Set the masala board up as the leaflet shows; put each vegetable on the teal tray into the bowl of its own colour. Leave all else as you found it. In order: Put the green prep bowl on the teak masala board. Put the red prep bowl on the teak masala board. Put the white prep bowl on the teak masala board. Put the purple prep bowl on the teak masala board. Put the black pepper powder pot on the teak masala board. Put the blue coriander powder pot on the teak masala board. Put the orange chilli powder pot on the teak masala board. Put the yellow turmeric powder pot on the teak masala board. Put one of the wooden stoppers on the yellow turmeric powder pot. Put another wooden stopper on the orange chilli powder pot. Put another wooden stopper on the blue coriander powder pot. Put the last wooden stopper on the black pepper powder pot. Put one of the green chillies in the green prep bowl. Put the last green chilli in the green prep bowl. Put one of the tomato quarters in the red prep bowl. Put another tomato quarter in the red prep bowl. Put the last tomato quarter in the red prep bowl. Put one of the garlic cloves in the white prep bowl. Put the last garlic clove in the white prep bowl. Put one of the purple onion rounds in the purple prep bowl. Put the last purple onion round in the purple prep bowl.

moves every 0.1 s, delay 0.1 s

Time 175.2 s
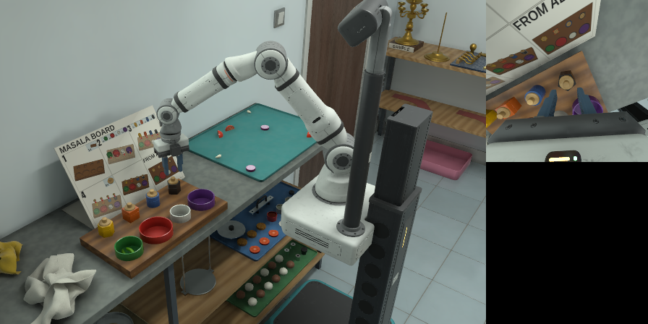C531 R441731618500600499588501548040e522626612

R520503564500505499500
R520504564500505499500
R519504564501505500500
R519504564501505500500
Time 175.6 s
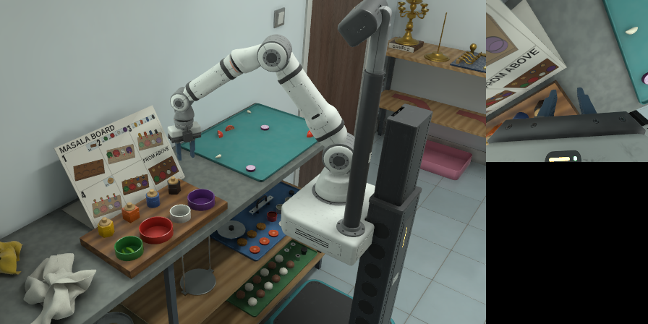C531 R450733645500600499591500542040e526625624

R519504564501505500500
R519504565500505500500
R520504564500505500500
R520503564501505500500
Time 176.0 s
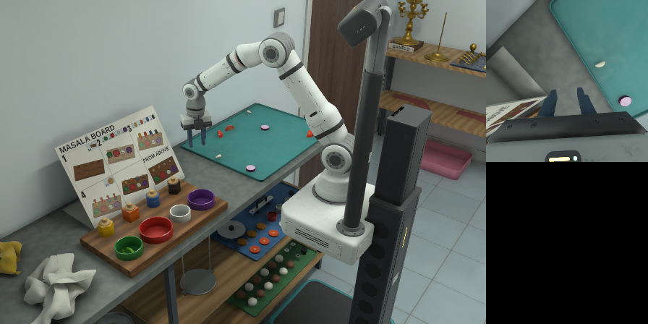C531 R458735673500600499594501535040e528627636

R519504564501504500500
R519504564501504500500
R520505564501504499500
R520506564501504499500
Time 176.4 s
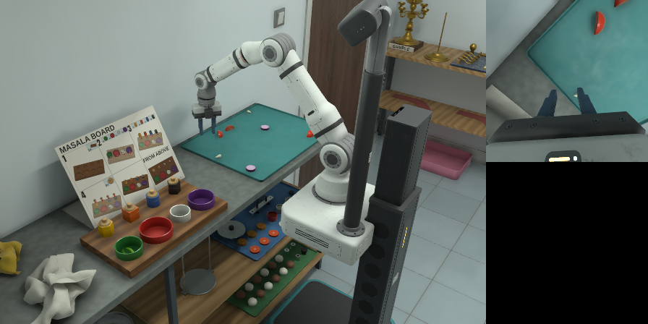C531 R466737700500600499596501528040e530632650

R518510562500503500500
R517513558500503500500
R514516547
R510518532501501500500
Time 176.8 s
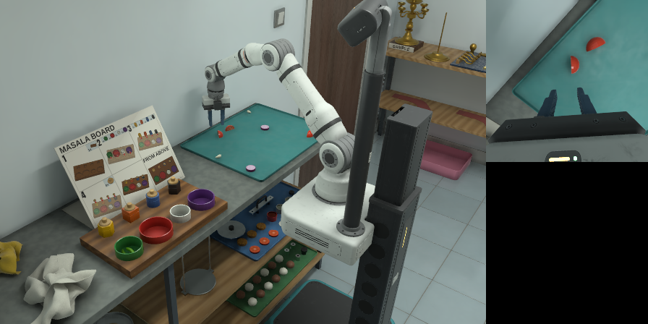C531 R474741727500600499597500524040e531642665

R505515516
R502510505
R500505501
hold
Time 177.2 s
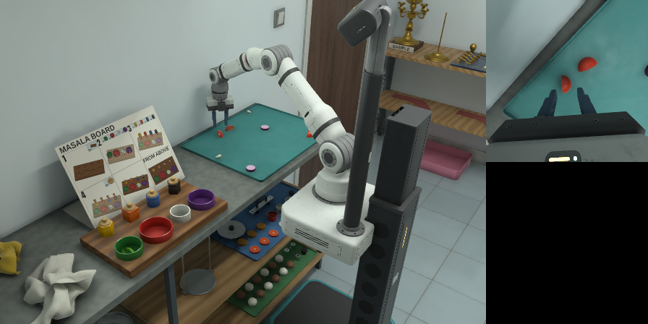C531 R477747735500600500597500523040e531648671

hold
hold
hold
hold
R500509499500501500500
